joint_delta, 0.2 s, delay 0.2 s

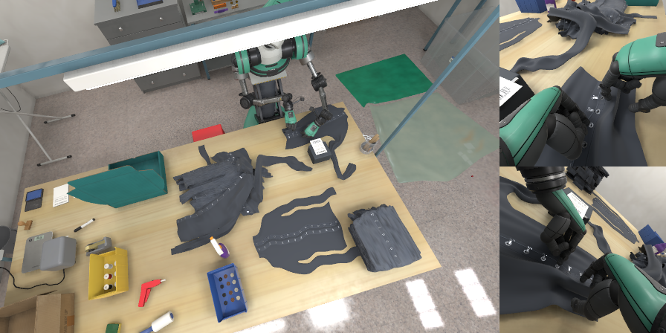R joints 38 3 -49 105 -11 -93 49, 509 45 39, 10 0 -100, 99 -4 10, 19, tips 15 23 124, 15 71 126, 6 43 74, -10 40 66, -22 39 59. L joints 50 23 -26 75 72 -83 -15, 558 103 16, -41 -30 -86, -70 71 9, 0, tips 21 -44 80, 17 -48 125, 6 -43 75, -10 -40 66, -22 -39 60. Torso joints 179. Base. Camera 1425 -381 1450, -44 3 -90, 24 97 -8

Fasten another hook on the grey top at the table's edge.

R518478513448535499494499t500500500i500500500m500500500r500500500l500500500 L500499499497498501499500t500500501i498493502m500500501r500500501l500500500
